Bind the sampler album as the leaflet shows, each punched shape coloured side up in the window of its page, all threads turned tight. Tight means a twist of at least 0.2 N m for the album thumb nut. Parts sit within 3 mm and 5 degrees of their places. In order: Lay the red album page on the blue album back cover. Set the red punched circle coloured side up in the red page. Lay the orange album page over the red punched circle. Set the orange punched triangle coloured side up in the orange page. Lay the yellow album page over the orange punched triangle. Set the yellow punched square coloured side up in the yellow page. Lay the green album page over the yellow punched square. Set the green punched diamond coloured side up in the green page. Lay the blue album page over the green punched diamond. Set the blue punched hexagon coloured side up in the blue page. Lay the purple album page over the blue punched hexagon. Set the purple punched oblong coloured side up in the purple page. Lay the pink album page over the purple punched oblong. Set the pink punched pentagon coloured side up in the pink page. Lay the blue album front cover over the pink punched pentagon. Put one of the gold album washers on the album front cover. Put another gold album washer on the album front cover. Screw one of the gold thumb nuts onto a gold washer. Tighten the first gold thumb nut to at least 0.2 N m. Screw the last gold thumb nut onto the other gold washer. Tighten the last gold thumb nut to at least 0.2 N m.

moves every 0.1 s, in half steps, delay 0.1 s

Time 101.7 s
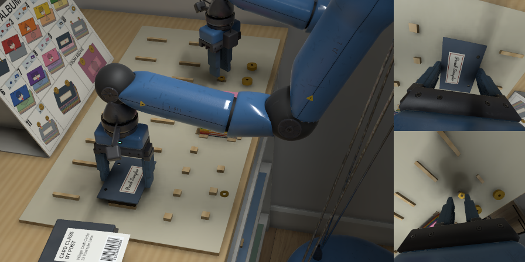C538 R515720594500600500573500569026e593677583 L467721498500600500403500523083e545671484

L561458568
L577482585
L586494595
L588500597500500500500
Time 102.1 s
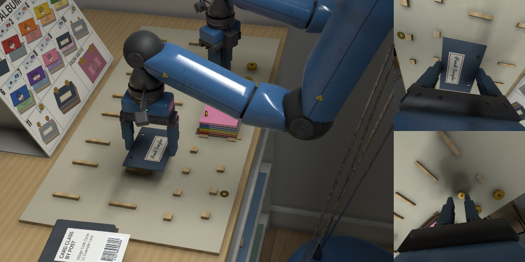C538 R515720594500600500573500569026e593677583 L481713514500600500403500523083e552674486

L590502596
L588500597
L588500597
L588502595
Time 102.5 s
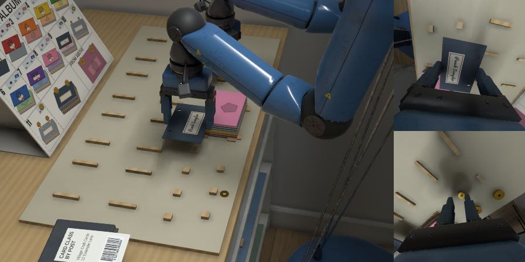C538 R515720594500600500573500569026e593677583 L502713538499600500403499523083e562676490

L577500585
L564500571
L542500548
L522500526
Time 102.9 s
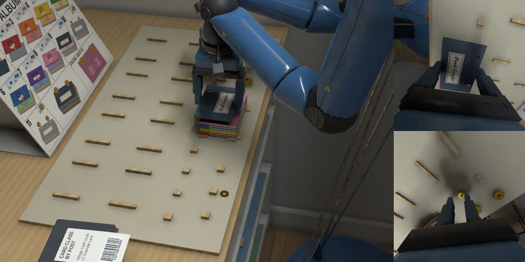C538 R515720594500600500573500569026e593677583 L515713553499600500403499523083e565675494

L509500510
hold
hold
L500504500
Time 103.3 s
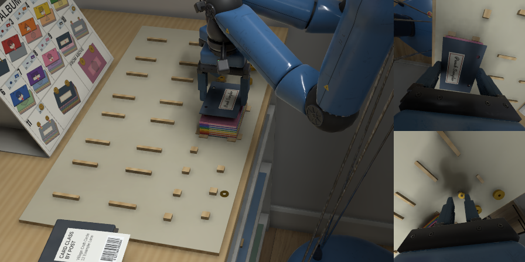C538 R515720594500600500573500569026e593677583 L516713555500600500403500523083e565675494

L501508498
L501510498
L500512500
L500514500
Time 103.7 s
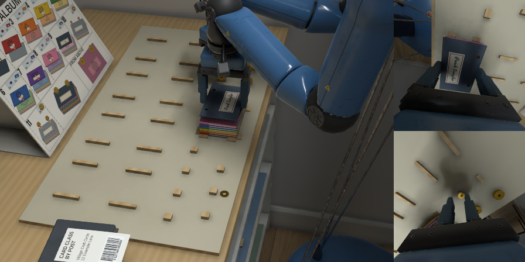C538 R515720594500600500573500569026e593677583 L517716554500600500403500523083e565675494

L500516500
L500512500
L500506500
L500502500
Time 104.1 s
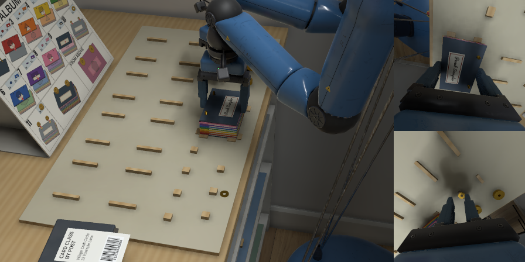C538 R515720594500600500573500569026e593677583 L516718554500600500403500523083e565675493

hold
hold
L500502500500500500511
hold
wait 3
